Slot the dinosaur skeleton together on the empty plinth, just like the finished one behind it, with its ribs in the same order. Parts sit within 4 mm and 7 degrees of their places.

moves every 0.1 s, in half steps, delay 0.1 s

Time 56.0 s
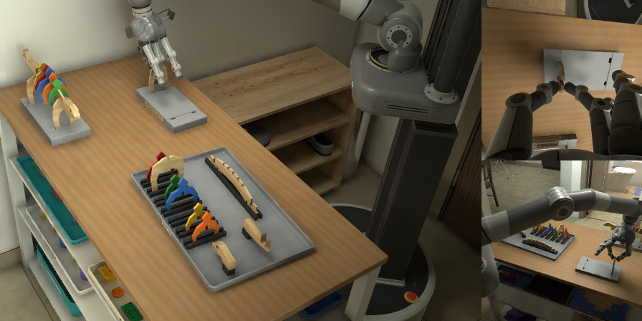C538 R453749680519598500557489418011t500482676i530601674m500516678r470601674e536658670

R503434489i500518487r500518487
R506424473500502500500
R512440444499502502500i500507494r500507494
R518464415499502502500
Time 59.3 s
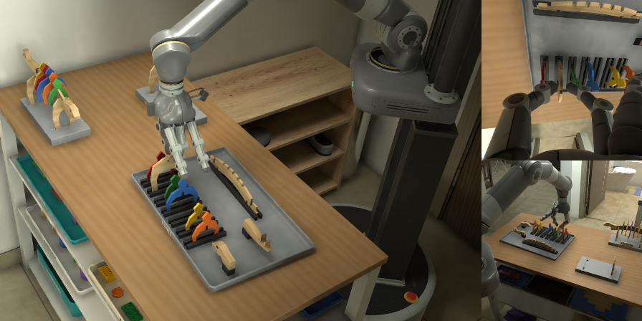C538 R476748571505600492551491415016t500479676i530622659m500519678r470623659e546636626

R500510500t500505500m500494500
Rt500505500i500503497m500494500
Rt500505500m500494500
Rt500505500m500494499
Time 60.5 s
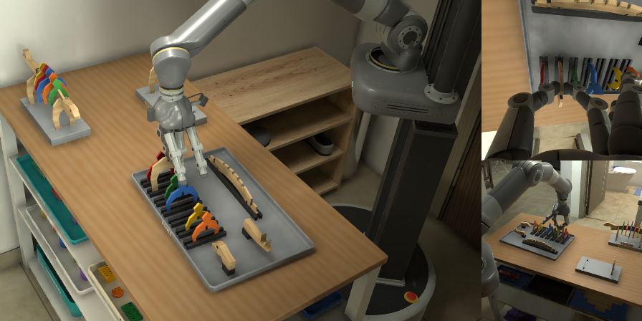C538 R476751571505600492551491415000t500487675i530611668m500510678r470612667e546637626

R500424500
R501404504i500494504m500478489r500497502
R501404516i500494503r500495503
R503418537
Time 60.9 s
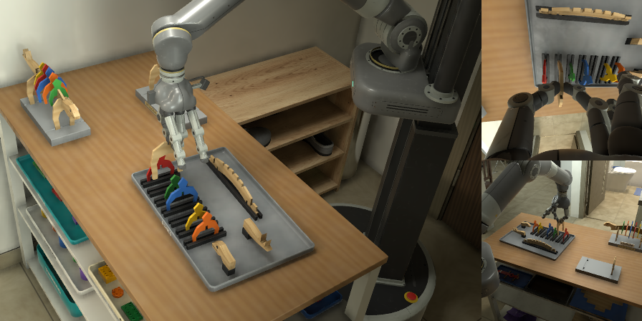C538 R476736571504600492551491415000t500487676i530606671m500510678r470605671e550630628

R503444564r500497501
R505470586501498498500i500496502r500499500
R506496603501496498500i500495502r500498501
R508512610500496500500r500496502
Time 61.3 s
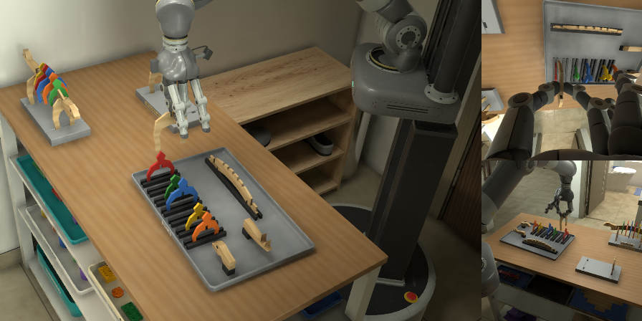C538 R477723584505600492552491415000t500487676i530601674m500510678r470601674e555622636

R510520614500496500500
R510522614i500498501
R507524613502496499500
R506524611r500498501
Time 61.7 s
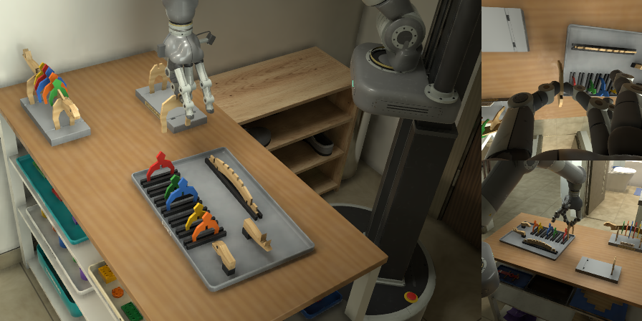C538 R479726609505600492554491416000t500487676i530596676m500510678r470598675e559616648

R507524613500496500500
R509524612
R508524610502498499500
R505526601502496499500
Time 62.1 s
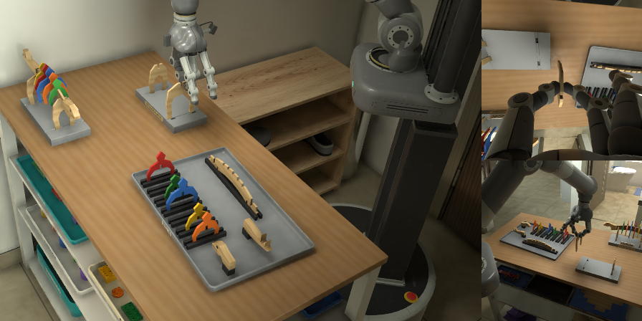C538 R480732634505600492556491418000t500487676i530595676m500510678r470596676e561615659

R505536578
R504544553
R504538526
R500526508
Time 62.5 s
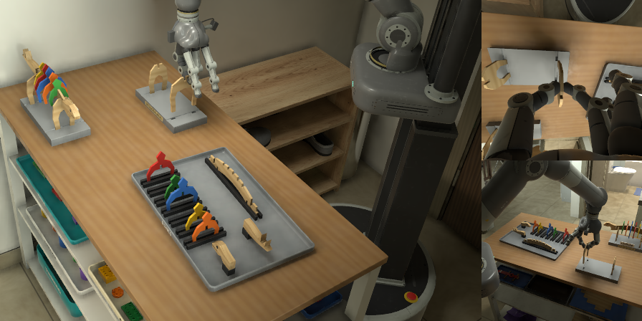C538 R482740651505600492558491419000t500487676i530595676m500510678r470596676e560617667

R501514502
R500508500
hold
hold
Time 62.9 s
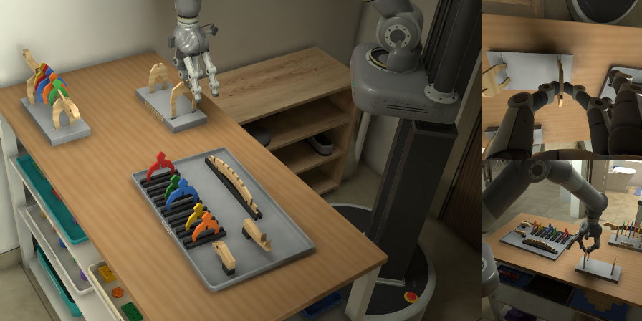C538 R482744653505600493558491419000t500487676i530595676m500510678r470596676e559619668

hold
R500502500
R500504500498500499500
R500508500
R501510502
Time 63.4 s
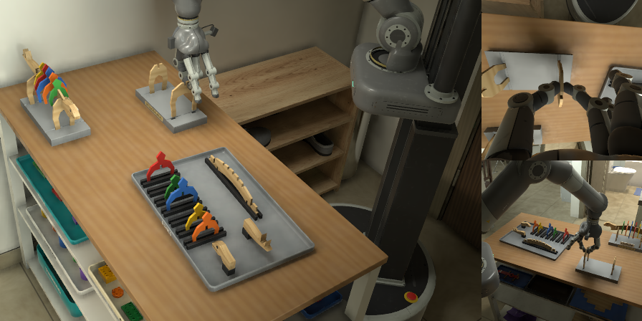C538 R482744652506600492558490419000t500487676i530595676m500510678r470596676e558619668

R500512500
R502514499
R500514500
R500514500
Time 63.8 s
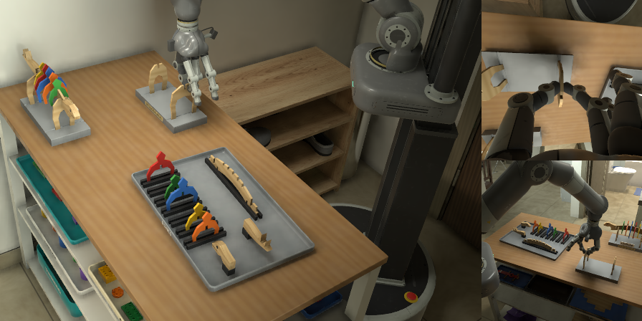C538 R482747653506599492558490419000t500487676i530595676m500510678r470596676e557621669

R500512500
R500508500
hold
hold
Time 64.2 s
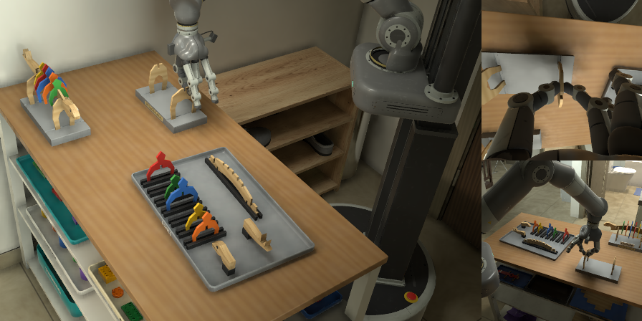C538 R482749653506599492558490419000t500487675i530595676m500510678r470596676e556622669

Rt500507497m500489495
R500500500t500499500m500499500
Rt500498500m500501500
Rt500497500m500502500
Rt500497500m500503500
R500498500t500494500i500509496m500507500r500508496
R502480499i500517491r500516490
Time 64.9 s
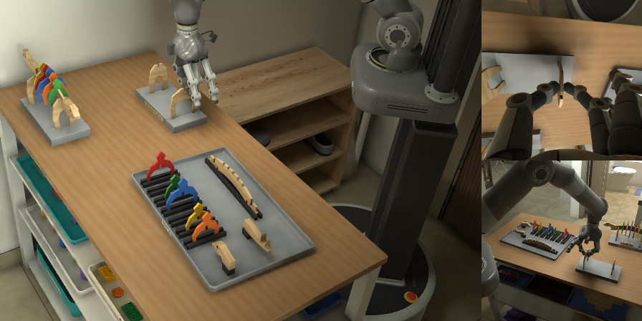C538 R482749653506599492558490419006t500484676i530595676m500513678r470596676e556622669

R502458499t500497500i500517490r500521487
R504436493i500516490r500519487
R509426481500504500500t500499500i500514490r500514490
R520436456500520500500i500511491r500508493
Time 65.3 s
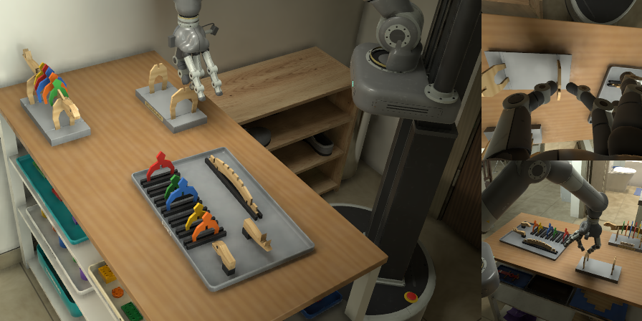C538 R482741652506600492558490419016t500479676i530612667m500519679r470616664e560618668

R528458435500536500500i500507494
R535488423499548498500i500504496r500502498
R536510420499552498500
R536520420500552500500r500503497
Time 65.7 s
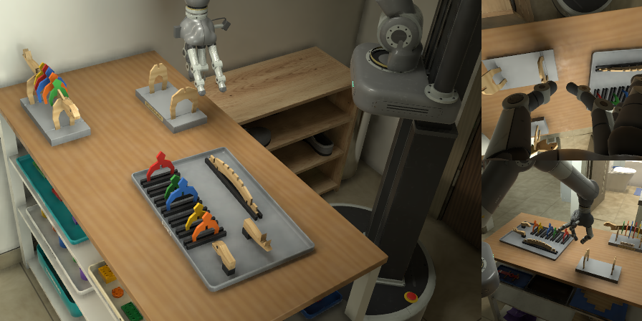C538 R488731639503599491536490407017t500479676i530623658m500519679r470620661e567610661

R538520418500552500500r500505496
R540522417500552500500
R538522418500552500500
R538522418500554500500
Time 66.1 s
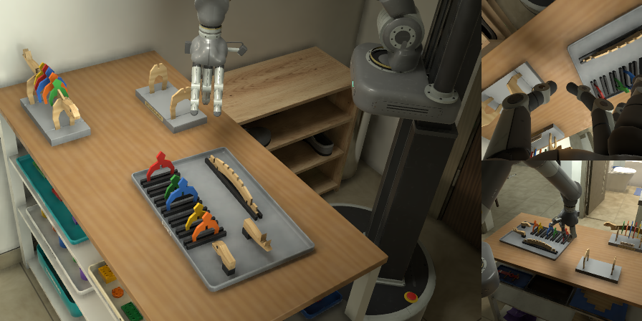C538 R496736621499600490497490401017t500479676i530624657m500519679r470622659e571606651

R538522418500554500500
R538522418500552500500
R538522418500552500500
R538522418498552501500
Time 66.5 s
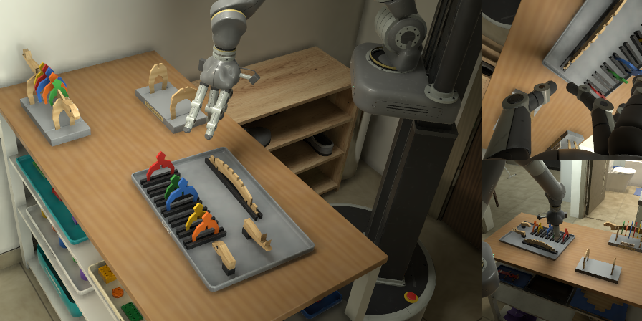C538 R504741603496600492457491410017t500479676i530624657m500519679r470623658e573605639

R538520418498552501500
R536522420500552500500
R535524423500548500500
R529532437500534500500
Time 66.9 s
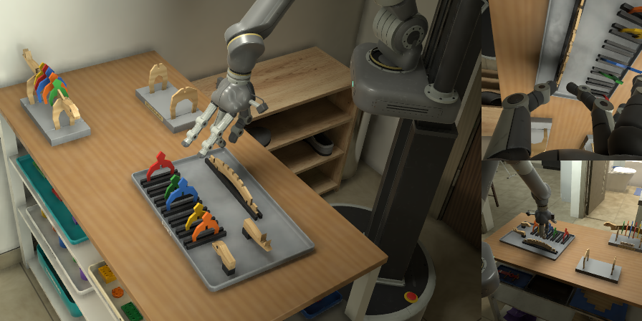C538 R512746585493600494425491434017t500479676i530624657m500519679r470623658e576607625

R520540456500520500500
R510536476498510501500
R503524491
R502512499
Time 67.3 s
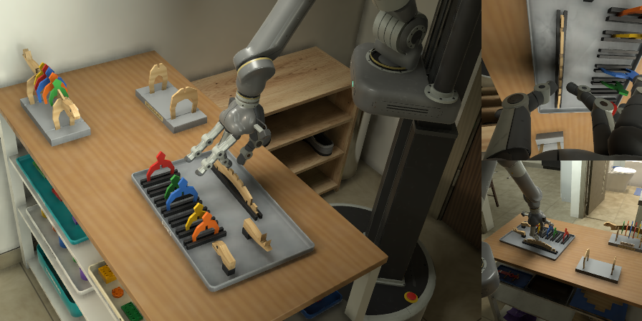C538 R517754574492600495414491449017t500479676i530624657m500519679r470623658e576611615

R502506499
R500502500
hold
hold
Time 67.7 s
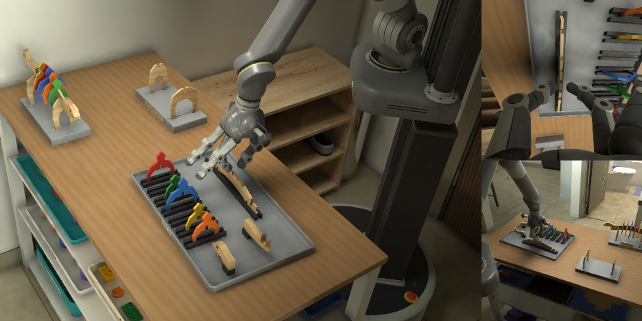C538 R517756574492600495414490449017t500479676i530624657m500519679r470623658e575611614

hold
R500512500
R500526500
R500536500502500499500
R500538500
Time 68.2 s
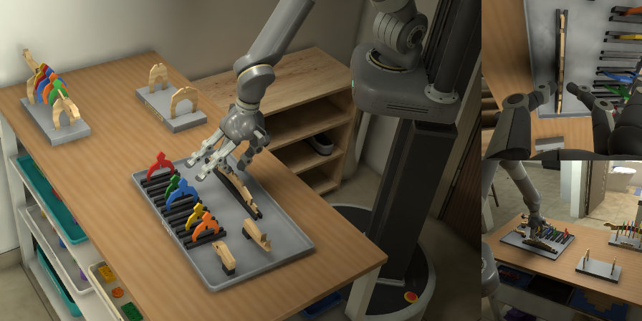C538 R517759574492600495414490449017t500479676i530624657m500519679r470623658e573613613

R500532500
R501522502t500504500m500495499r500501499
R501514502t500505500m500494499
R500508500t500505500
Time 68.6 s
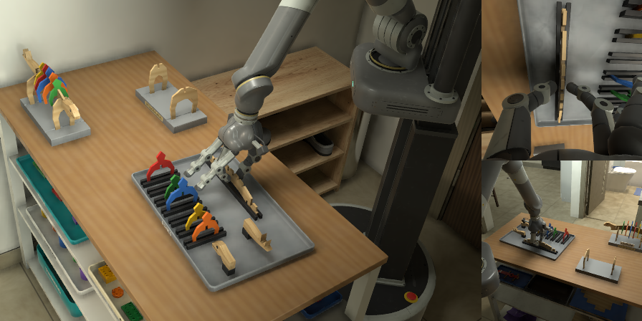C538 R517765574492600496414491449016t500479676i530624657m500518678r470623658e570617611

Rt500505500m500495500
R502500499t500505500m500496500r500502498
Rt500505500m500496500
Rt500501500m500499500
